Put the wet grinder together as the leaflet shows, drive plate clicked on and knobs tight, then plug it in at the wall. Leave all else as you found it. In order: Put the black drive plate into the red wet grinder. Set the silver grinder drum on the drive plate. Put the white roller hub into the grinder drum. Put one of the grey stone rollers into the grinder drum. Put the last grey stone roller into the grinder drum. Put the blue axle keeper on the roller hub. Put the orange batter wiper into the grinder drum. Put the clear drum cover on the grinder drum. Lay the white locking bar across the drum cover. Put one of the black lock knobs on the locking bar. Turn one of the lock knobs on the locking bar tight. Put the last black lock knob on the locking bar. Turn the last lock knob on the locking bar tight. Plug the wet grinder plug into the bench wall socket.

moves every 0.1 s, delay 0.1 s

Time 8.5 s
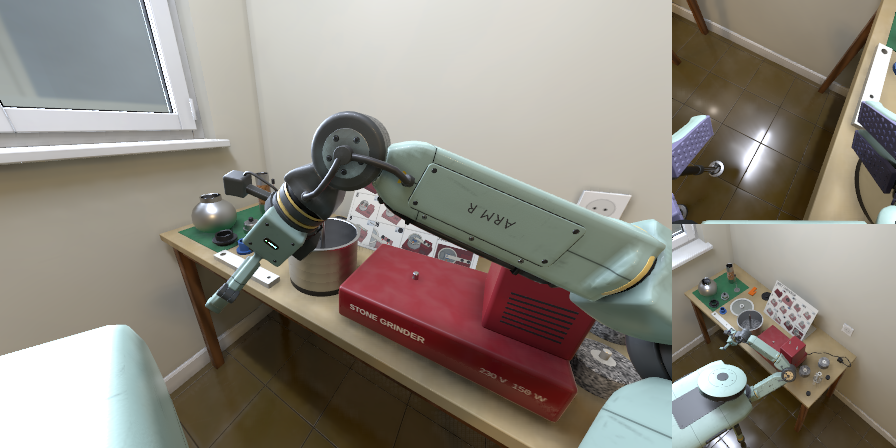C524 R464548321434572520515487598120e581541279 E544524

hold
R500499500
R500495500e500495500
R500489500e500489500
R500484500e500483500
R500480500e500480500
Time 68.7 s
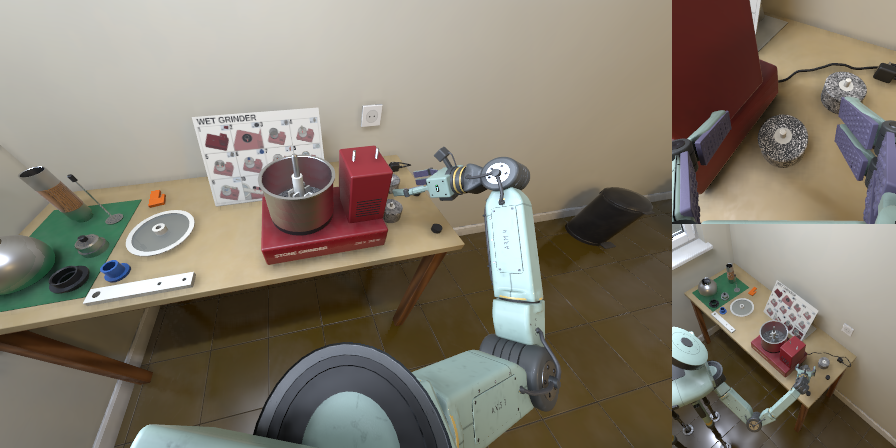C547 R554603386445556562575500566096e580615272 E508547

R500530500500499500500
R500516500
hold
hold
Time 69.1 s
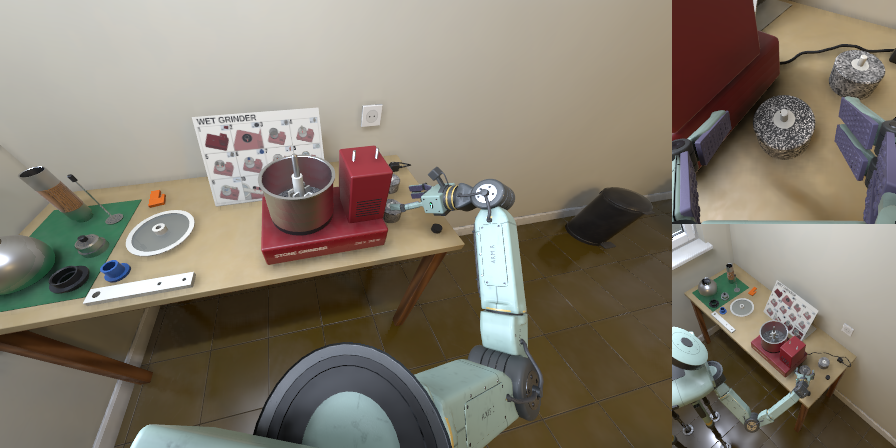C547 R553614386444555561574500567096e577623270 E508547

hold
R496511505
R492522509
R490527510
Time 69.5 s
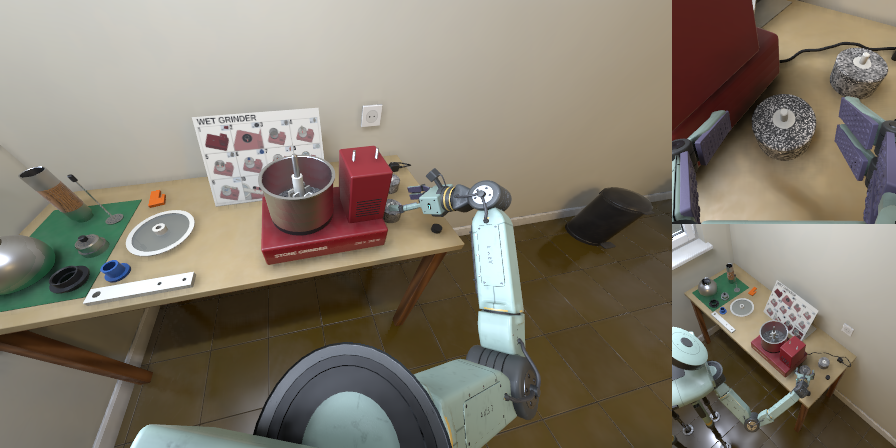C547 R552617388444556561574500567096e576623270 E508547

R492525509
R493523508
R494521507
R495516506
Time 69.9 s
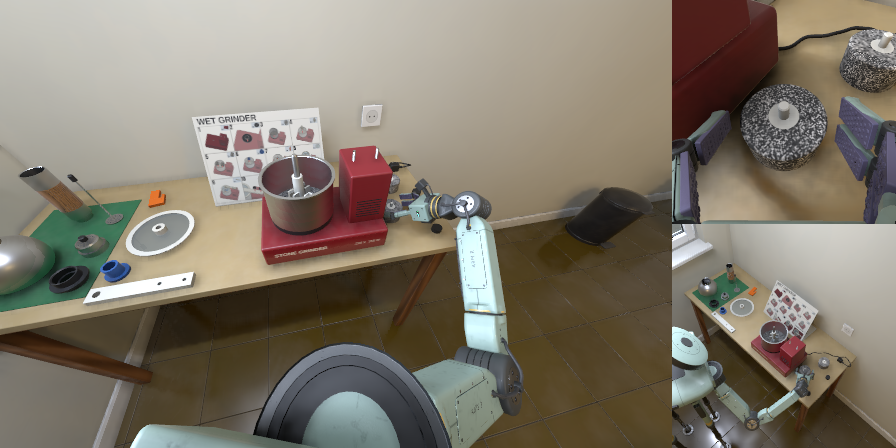C547 R548629392444556561574501567096e572629271 E508547

R496511504
hold
hold
hold
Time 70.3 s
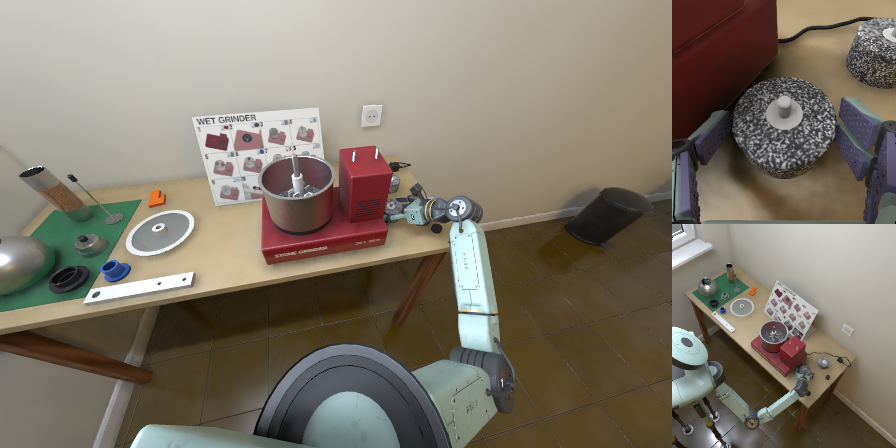C547 R547632393444556561574500567096e571630272 E508547

R500500500500500500471
hold
hold
hold
hold
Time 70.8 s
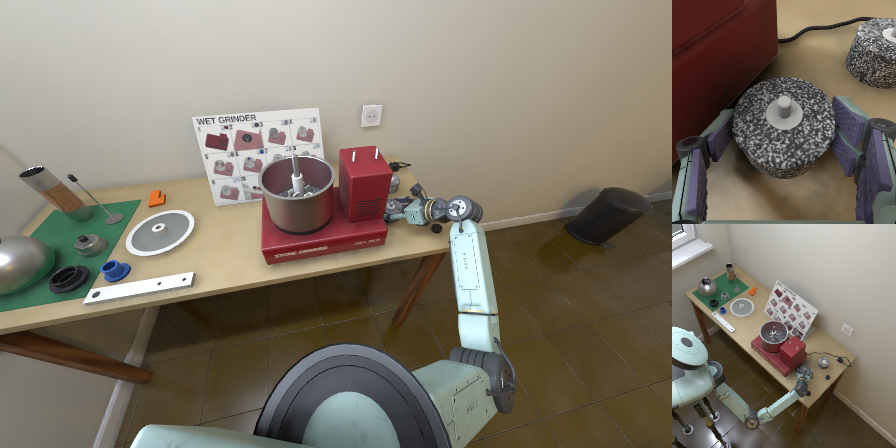C547 R547632393444556561574500567080e571630272 E508547

hold
hold
hold
hold
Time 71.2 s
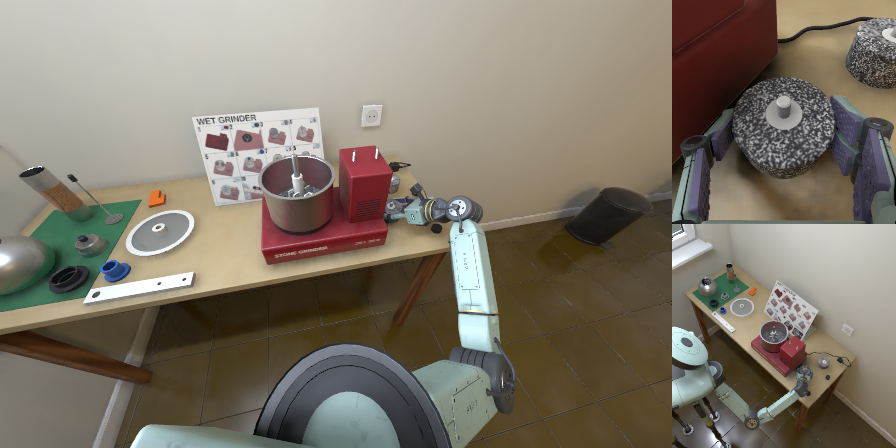C547 R547632393444556561574500567079e571630272 E508547

hold
R500490500498502501500
R500482500496504502500
R501482500493507503500
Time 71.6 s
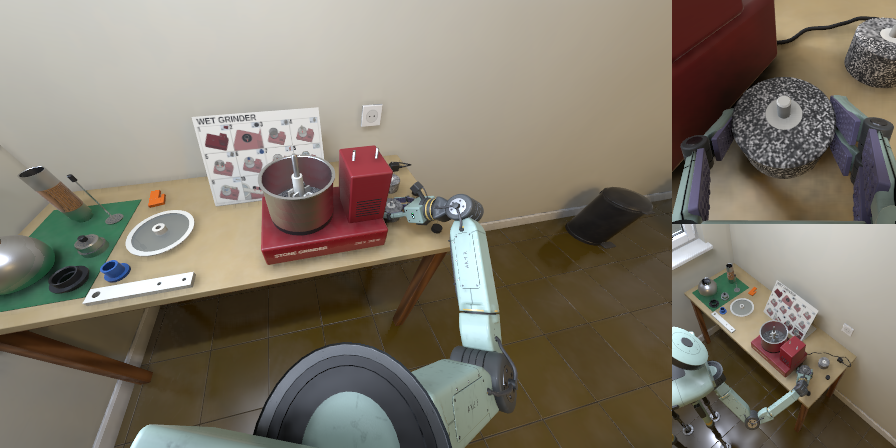C547 R547629393445557561576504565079e572628272 E508547

R502489499490510504500
R502495500489512505500
R501497500489512505500
R500498500488512506500
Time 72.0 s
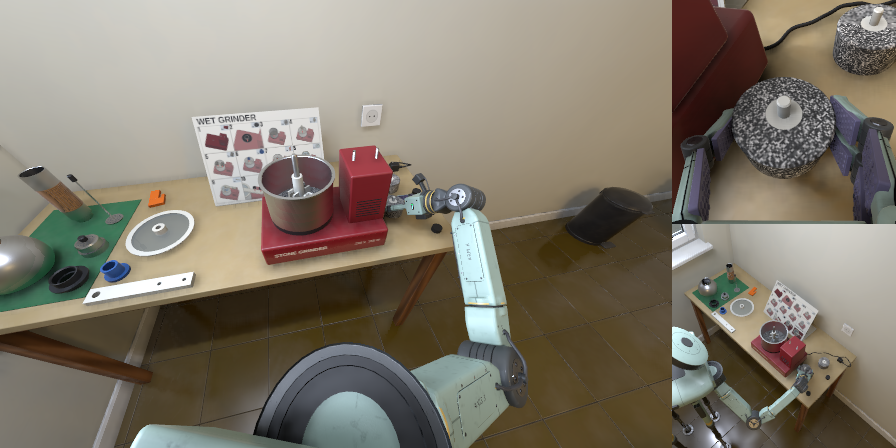C547 R548626393450563560584517552079e574625273 E508547

R501498500488512506500
R501498500488512505500
R501498500488512505500
R501497499488512505500
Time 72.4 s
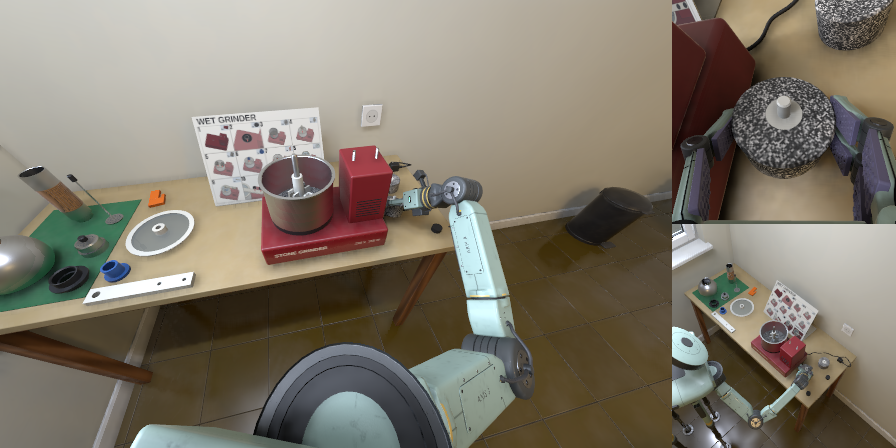C547 R548626393456570556590532531079e576621276 E508547

R501498499489511505500
R501498500488511505500
R501498500488512505500
R501497500488512505500
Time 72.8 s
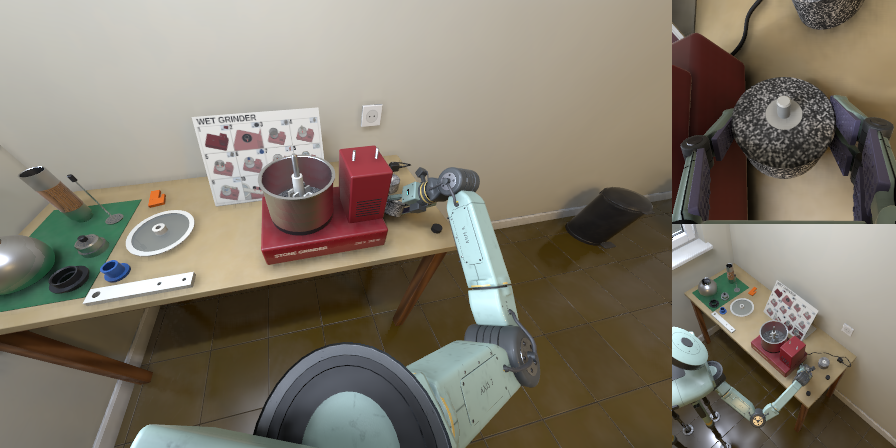C547 R549626393460577549590544505079e577615280 E508547

R500498500488512505500
R500498499488512505500e499493511
R500498499488512505500
R501497500488512505500
